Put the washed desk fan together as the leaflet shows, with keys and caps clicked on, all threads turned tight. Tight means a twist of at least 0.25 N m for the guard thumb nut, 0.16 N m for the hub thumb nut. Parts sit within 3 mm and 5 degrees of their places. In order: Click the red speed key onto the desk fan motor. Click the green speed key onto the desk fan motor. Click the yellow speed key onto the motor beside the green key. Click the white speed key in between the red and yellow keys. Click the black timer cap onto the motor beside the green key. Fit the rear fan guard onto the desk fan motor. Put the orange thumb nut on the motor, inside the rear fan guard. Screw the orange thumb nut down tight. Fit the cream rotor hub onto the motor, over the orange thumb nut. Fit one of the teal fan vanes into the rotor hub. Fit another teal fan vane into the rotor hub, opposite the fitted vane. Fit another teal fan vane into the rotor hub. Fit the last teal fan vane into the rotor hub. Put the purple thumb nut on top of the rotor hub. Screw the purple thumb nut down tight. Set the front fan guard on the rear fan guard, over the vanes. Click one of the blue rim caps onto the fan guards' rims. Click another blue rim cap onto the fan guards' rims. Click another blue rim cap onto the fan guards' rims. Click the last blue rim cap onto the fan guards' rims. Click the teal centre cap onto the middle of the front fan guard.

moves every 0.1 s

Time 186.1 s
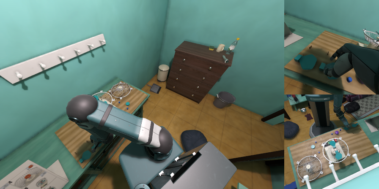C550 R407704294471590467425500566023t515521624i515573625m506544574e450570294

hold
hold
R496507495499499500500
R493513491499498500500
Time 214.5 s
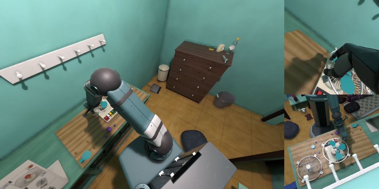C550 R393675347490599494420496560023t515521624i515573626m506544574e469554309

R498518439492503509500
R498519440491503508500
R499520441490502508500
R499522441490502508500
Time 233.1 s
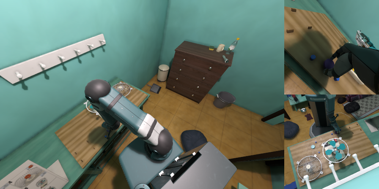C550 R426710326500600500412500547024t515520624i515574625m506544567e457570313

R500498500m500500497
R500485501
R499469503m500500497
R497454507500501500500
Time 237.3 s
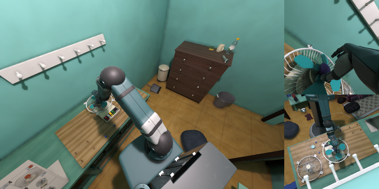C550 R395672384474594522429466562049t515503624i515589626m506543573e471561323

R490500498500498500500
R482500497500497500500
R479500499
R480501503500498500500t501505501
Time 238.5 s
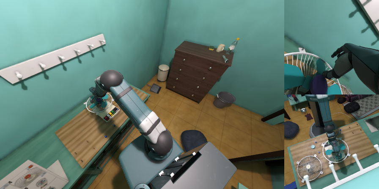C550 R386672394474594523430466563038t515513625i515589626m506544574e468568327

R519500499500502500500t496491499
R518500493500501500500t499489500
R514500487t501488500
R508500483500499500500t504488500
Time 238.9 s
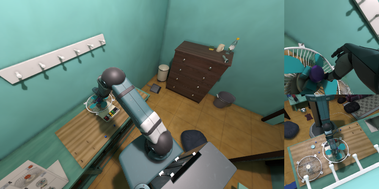C550 R394672392475594523431465564044t507508624i515589626m506544574e471564326

R502500481500498500500t507491500
R495500482500497500500t509494500
R489500485500497500500t510498500
R485501489499497500500t509502501
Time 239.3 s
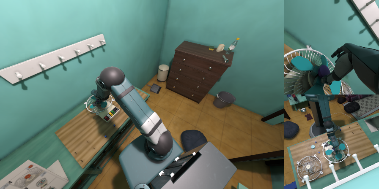C550 R393672386474594523429465561054t511497623i515589626m506544574e470562324

R482501495499498500500t507504501
R482501501500498500500t504506501
R484501507t501506500
R487501512500500500500t499506500
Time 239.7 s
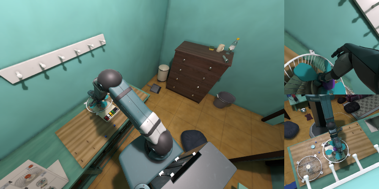C550 R386672385474594522427466559051t520500624i515589626m506544574e467565324

R493501516500501500500t497506500
R499501519500502500500t495505500
R506501518500503500500t493503500
R512501515500503500500t491500500
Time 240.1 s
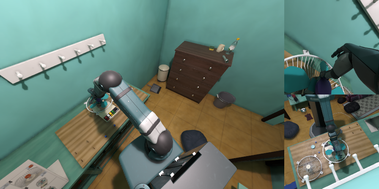C550 R385672392474594522429466562042t522510624i515589626m506544574e467568326

R516501510501503500500t491496500
R519500504501502500500t491493500
R519500498500502500500t493490499
R518500492t497489499
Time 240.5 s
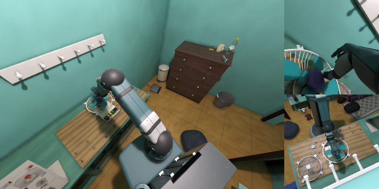C550 R391672395474594523431465564040t511512624i515589626m506544574e470566327

R514500486t500488499
R509500482500499499500t503489500
R502500480500498499500t506491500
R497500482500497500500t508494500
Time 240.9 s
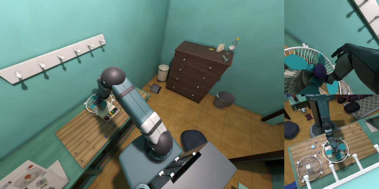C550 R395672388475594523430466563052t508500623i515589626m506544574e471563325

R496500489t509498501
Rt508502501
Rt505504501
Rt503506500
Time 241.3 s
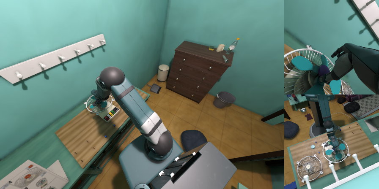C550 R394672386474594523429466562054t516497624i515589626m506544574e470562324

R499500499t502506500
R493500496500499500500t502507500
R486500493500498500500t501507500
R482500496500497500500t500508501
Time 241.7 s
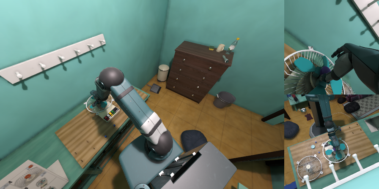C550 R391672384474594522428466561051t518500624i515589626m506544574e469563323

R481501502
R483501508t499507501
R487501513t498507500
R492501517501501501500t496506500
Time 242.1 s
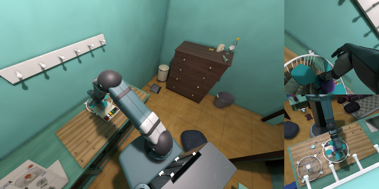C550 R385672386474594521427466560046t520506625i515589626m506544574e467566324

R498501518501502501500t495502500
R506501518500503500500t493500500
R511501516500503500500t493497500
R516501510500503500500t493494500
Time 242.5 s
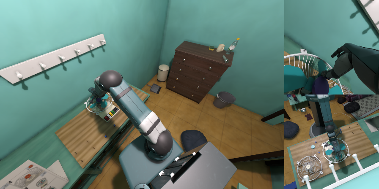C550 R386672393474594522430466562040t517512625i515589626m506544574e468568327

R519501504t494492499
R520500498500501499500t496490499
R518500492t499487499
R514500486t502487499
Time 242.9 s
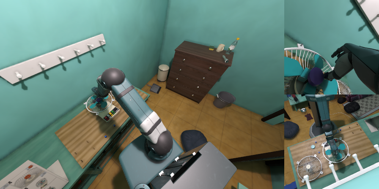C550 R393672393475594523431466564041t509510624i515589626m506544574e470565327

R509500483500499500500t505487499
R502500481500498500500t508490500
R495500482500497500500t509494500
R489501485500497500500t507500501
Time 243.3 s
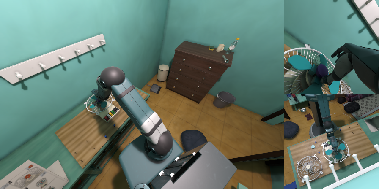C550 R394672386474594523429466562055t513496623i515589626m506544574e470562324

R485501489499497500500t505503501
R483501495t503505501
R483501501500498500500t502506500
R484501507t499507500
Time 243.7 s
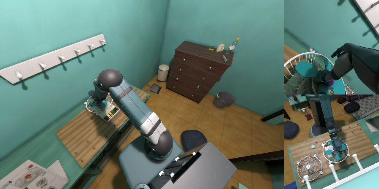C550 R388672384474594521427466559053t519499624i515589626m506544574e468564323

R487501512500500501500t497507500
R493501517500502501500t496506501
R499501519t495505501
R506500518501502500500t492504500
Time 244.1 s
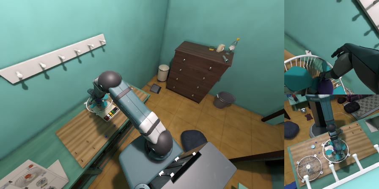C550 R384673390474594522428466561045t522507625i515589626m506544574e467568326

R511500515500503500500t490500500
R516501510500503500500t490497499
R519501505t492494499
R519500498500501499500t495491499
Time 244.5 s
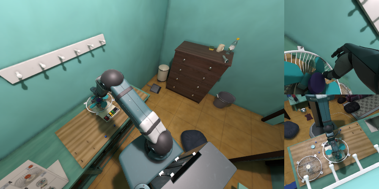C550 R389673395474594523431466563039t512512624i515589626m506544574e469567327

R518500492500501500500t498490499
R514500486500500500500t502490500
R509500483500499500500t504489500
R502500481500498500500t507491500
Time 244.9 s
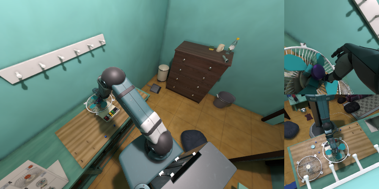C550 R394672391475594523431465564046t507506623i515589626m506544574e471564326

R496500482500497500500t509494500
R496500489t510498501
R498501496t508502501
Rt505504501
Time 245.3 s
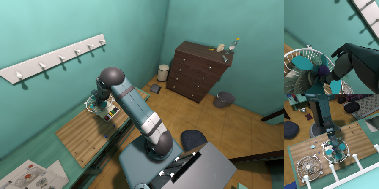C550 R394672386474594523429466561054t516497624i515589626m506544574e470562324

R500500500t502506500
R499499499t502506500
R493500496500499500500t502507500
R486500494500498500500t502507501
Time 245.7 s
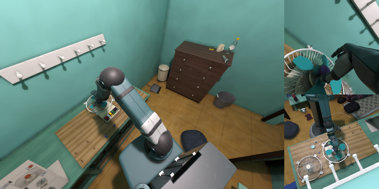C550 R393672385474594522429466561052t517500624i515589626m506544574e470563324

R481500496500498500500t501508501
R480501502500498500500
R483501509t499508500
R487501514
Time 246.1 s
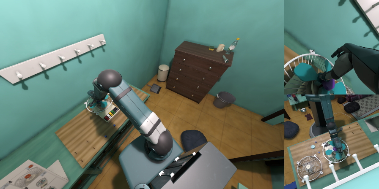C550 R386673385474594521427466559047t520504624i515589626m506544574e467566324

R493501517500501500500t497505500
R500501519500502500500t496503500
R507501518500503501500t496500500
R513500515500503501500t496498500
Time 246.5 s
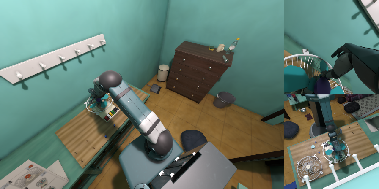C550 R385673392474594522429466562040t519511624i515589626m506544574e467569327

R517500509500503500500t496495500
R519500503t497493500
R519500496501501500500t497490500
R518499489t499488500
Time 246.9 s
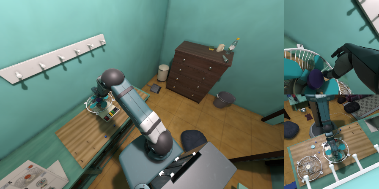C550 R392673394474594524431465564037t514514624i515589626m506544574e470566327

R513499483t502486499
R506500480499499499500t505485499
R498502479499498499500t508487499
R491502480499497500500t509491500
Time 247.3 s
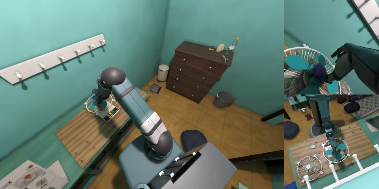C550 R394672388475594523430466562050t510502623i515589626m506544574e470563325

R486503485500497500500t508496500
R483503492500497500500t505501501
R482502499500498500500t503504501
R483500504t501505501
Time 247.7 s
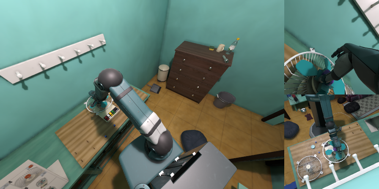C550 R388673384474594522427466560054t518497624i515589626m506544574e468564323

R485500510t499506500
R489501515t497507500
R497501518500502500500t496507500
R504501519500503501500t494506500
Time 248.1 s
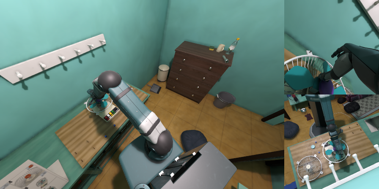C550 R384673389474594521428466560047t522504624i515589626m506544574e467568326

R511500517501503500500t492503500
R515500513501503500500t491499500
R518501505t493496500
R520500499500502500500t495493500
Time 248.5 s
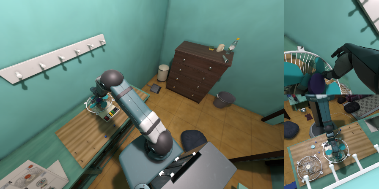C550 R389673395474594523431465563038t515513624i515589626m506544574e469568327

R519499492t498491500
R516499486t501489500
R509500482500499499500t504488500
R505502481500498499500t506487500
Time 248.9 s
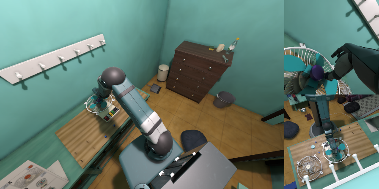C550 R394672391474594524431465563041t508511624i515589626m506544574e471564326

R505502484t509487500
R508502489499499499500t509501501i500495500
R506504494500497493500t505505501i500491500
R502504496501492486500t500505501i500498500
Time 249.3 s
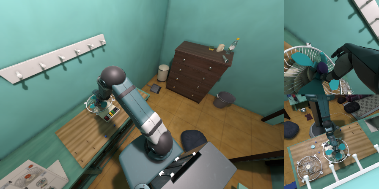C550 R397673386478595523428468561044t516505624i515585626m506544574e472561324

R498507493501486478500t499509500i500495500m500500498
R496508490501482475500t500503500m500500501
R496506491500484478500m500500501
R498504494500488484500t500503500m500500501
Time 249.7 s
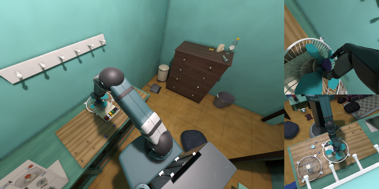C550 R397676383501597523411490545037t515511625i515581626m506543574e470562323

R499502497500493492500t500502500i500497500
Ri500499500
R500500499t500502500i500497500
Rt500501500i500501500
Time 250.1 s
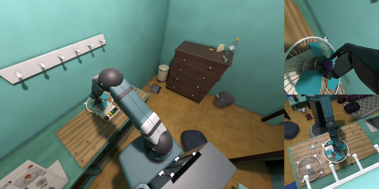C550 R397676382509597523407500537034t515512625i515579626m506544574e469563323

Rt500504500i500495500
Rt500504500i500494500
Rt500505500
Rt500504500i500499500
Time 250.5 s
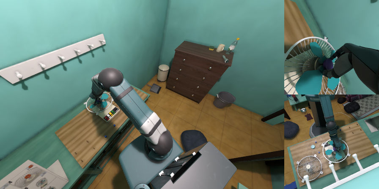C550 R397676382509597523407500537028t515517625i515575626m506544574e469563323

R500501500t500505500
Rt500505500
Rt500501500i500497500
Rt500508498i501489498m500500499
Rt501516496i502481496m500500497
Rt502523494i503476493
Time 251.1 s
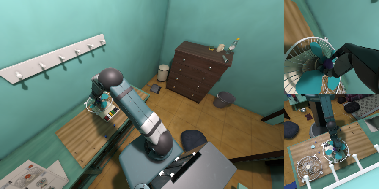C550 R397676382509597523407500537023t515520624i515573625m506544572e469563323

R501499500499501500500i503477494m500500497
R501499501496506502500m500500497
R501499502492511504500m500500497
R502499502489517507500i502477494m500500497
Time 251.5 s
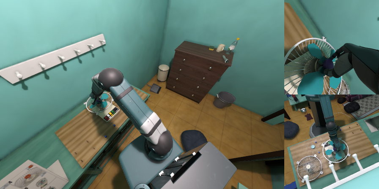C550 R397676382507599515412499547023t513521624i516573625m506544569e469563323

R502499503488520508500
R502499503489518507500t505522495m500500497
R502499503492513505500
R502499502496507503500t508522495m500500497
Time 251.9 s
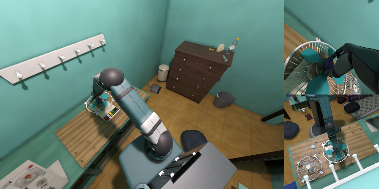C550 R397676382500600500424500565023t511521624i516573625m506544566e470563324

R502499501498503501500
Rt509523494m500501498
hold
hold
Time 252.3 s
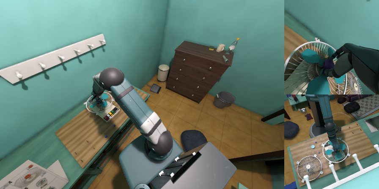C550 R397676382499600500425500566023t512521624i516573625m506545564e470563324

R502500501498505502500
R502500501496509504500
R503499502495510505500t510523494m500500499
R503500502495509504500
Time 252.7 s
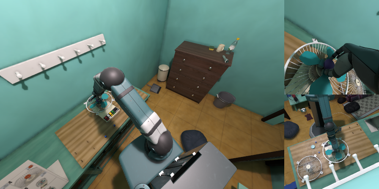C550 R397676382494600495432500574023t512521624i516573625m506545563e470563324

R502500501497506503500
hold
hold
R503500501497507503500t511522494i501477494
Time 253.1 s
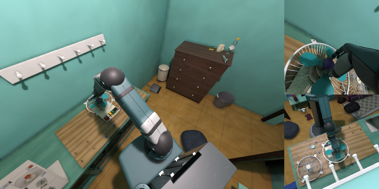C550 R397676382491599493435500576023t512521624i516573625m506545563e470563324

R503500501495512506500
R503500501496509505500
R503500501498504502500
Rt512522495i502477494
